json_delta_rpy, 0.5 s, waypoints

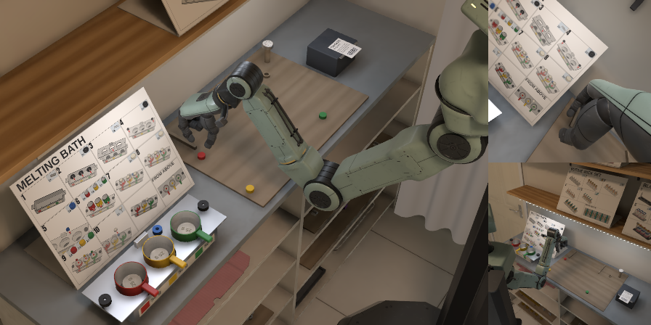R 652 -235 120, 0 0 -100, 91 -41 0, 16, tips 20 30 148, 20 79 150, 8 52 88, -14 49 78. Base. Camera 479 1080 1422, 3 -69 -72, -100 -4 0

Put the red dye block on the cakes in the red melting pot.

{"arm": {"position": {"x": 1.5, "y": -42.2, "z": -23.3}, "rotation": {"roll": -0.3, "pitch": -0.2, "yaw": -0.1}, "grip": 0.15, "thumb": {"thumb_x": 0.0, "thumb_y": 0.5, "thumb_z": 0.6}, "index": {"index_x": -0.2, "index_y": 2.4, "index_z": 0.3}, "middle": {"middle_x": 0.0, "middle_y": -0.1, "middle_z": 2.0}, "ring": {"ring_x": 0.0, "ring_y": 0.0, "ring_z": 1.0}}}
